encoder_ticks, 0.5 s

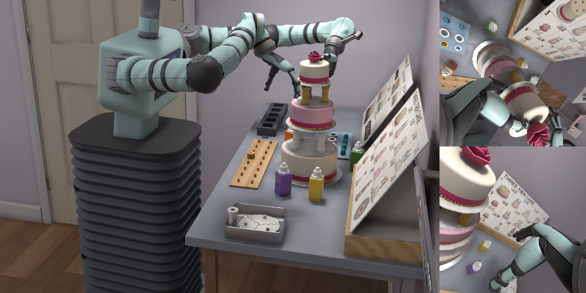R joints 97 46 -58 109 118 -138 144, 497 -77 319, 0 -1 -100, 96 -27 0, 81, tips 13 -11 103, 18 89 104, 4 89 105. L joints 87 48 -55 56 -79 109 -112, 578 94 346, -29 -96 5, -1 6 100, 54, tips 12 -8 105, 18 -75 107, 3 -75 105. Torso joints 242. Base. Camera 838 -1638 813, -30 87 -39, 95 32 0
3157,2573,1389,3294,3387,476,3689,81,13,-11,103,18,89,104,4,89,105,3038,2593,1426,2682,1150,3292,776,54,12,-8,105,18,-75,107,3,-75,105,242,0,0,2048

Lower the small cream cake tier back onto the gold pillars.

3156,2573,1389,3293,3386,476,3688,81,13,-11,103,18,89,105,4,90,105,3028,2592,1427,2685,1151,3284,776,40,13,-35,100,18,-60,107,3,-60,102,242,0,0,2048
